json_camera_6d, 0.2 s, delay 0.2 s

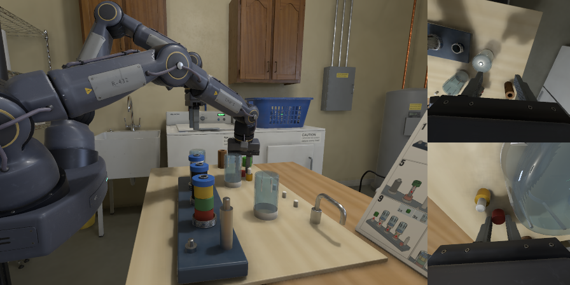R 107 101 843, 1 89 45, -100 -1 3, 26. L -74 -63 836, 1 98 17, -28 -16 94, 63. Base. Camera 280, 0 -99 -17
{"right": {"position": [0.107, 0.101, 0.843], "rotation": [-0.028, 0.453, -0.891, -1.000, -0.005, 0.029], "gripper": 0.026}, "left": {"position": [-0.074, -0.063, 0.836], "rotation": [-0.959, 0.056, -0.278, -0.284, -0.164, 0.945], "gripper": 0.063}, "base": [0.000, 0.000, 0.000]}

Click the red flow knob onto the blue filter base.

{"right": {"position": [0.107, 0.079, 0.839], "rotation": [-0.028, 0.452, -0.891, -1.000, -0.005, 0.029], "gripper": 0.000}, "left": {"position": [-0.074, -0.063, 0.836], "rotation": [-0.959, 0.055, -0.278, -0.284, -0.164, 0.945], "gripper": 0.063}, "base": [0.000, 0.000, 0.000]}
